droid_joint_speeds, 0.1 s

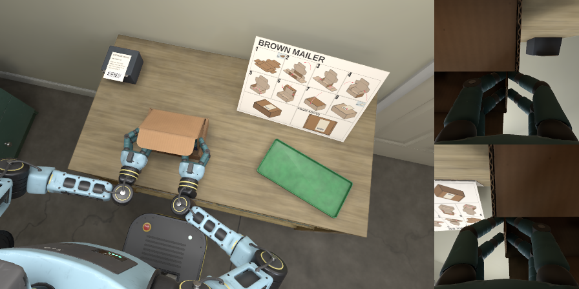R joints 17 41 -74 107 -62 -64 14, 484 -125 924, 99 5 -12, -5 100 -1, 1, tips 19 -11 129, 19 6 130, -19 7 129, -19 -11 130. L joints 39 28 -100 102 -48 -87 18, 477 69 925, 99 4 -12, -3 100 1, 0, tips 19 7 129, 19 -6 130, -19 -7 129, -19 7 128. Torso joints 784. Base. Camera 238 -248 1840, 27 6 -96, 22 -97 0

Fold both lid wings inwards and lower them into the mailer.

[0.00, 0.00, 0.00, 0.00, 0.00, 0.00, 0.00, 0.94, 0.000, 0.000, 0.000, 0.000, 0.000, 0.000, 0.000, 0.000, 0.000, 0.000, 0.000, 0.000, 0.00, 0.00, 0.00, 0.00, 0.00, 0.00, 0.00, 1.00, 0.000, 0.000, 0.000, 0.000, 0.000, 0.000, 0.000, 0.000, 0.000, 0.000, 0.000, 0.000, 0.000, 0.000, 0.000, 0.00]
